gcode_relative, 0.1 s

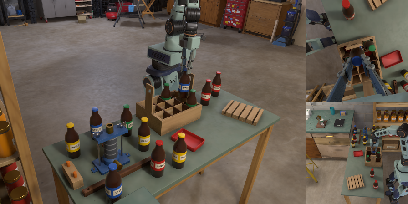R 327 -247 273, 0 0 -100, 99 -13 0, 27. Base. Camera 1082 -1294 779, -60 63 -49, 71 70 5

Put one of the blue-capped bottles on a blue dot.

G91 G1 X0.7 Y-1.0 Z-7.8 A0.0 B0.0 C0.0 S0.0
